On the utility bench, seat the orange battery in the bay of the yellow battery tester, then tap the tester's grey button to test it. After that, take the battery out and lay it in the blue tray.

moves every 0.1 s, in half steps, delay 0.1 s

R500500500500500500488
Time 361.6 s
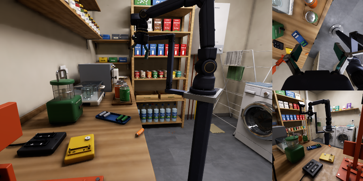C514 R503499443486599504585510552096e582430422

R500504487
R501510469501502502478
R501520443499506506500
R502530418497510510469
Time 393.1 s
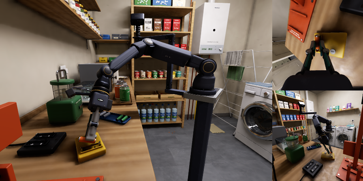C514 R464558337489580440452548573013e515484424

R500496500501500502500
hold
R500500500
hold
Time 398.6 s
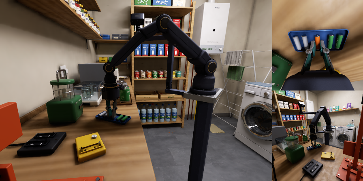C514 R470567394500600500591500458014e528463401

hold
hold
R500490500
R500476500
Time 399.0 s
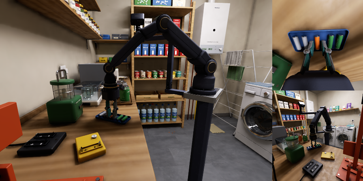C514 R470567394500600500591500458023e528463401

R500458500500500503540
R503440500497500510540
R507436502496500521540
R510442503494500535540
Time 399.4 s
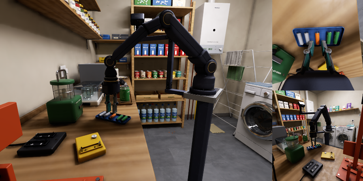C514 R470558394496600499591503458023e532457402

R512450503492500542540
R515456503490500543540
R518458504492500542540
R522458503493500536540
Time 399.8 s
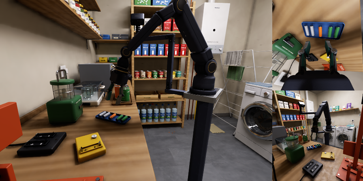C514 R473546395467594493586527457051e547444407

R521466504494500525536
R514478505497500512500
R508490501
hold
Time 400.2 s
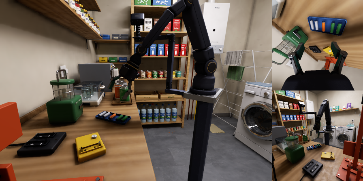C514 R477539396449585489579542456086e558437411

R500500500
hold
hold
hold
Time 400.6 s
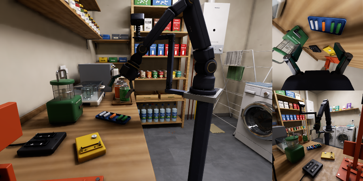C514 R477538396449585489579542456096e558437411

hold
hold
hold
hold
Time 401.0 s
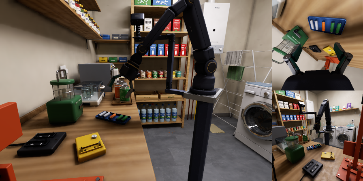C514 R477539396449585489579542456096e558437411

hold
hold
hold
hold
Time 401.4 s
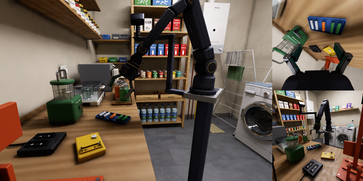C514 R477539396449585489579542456096e558437411

done
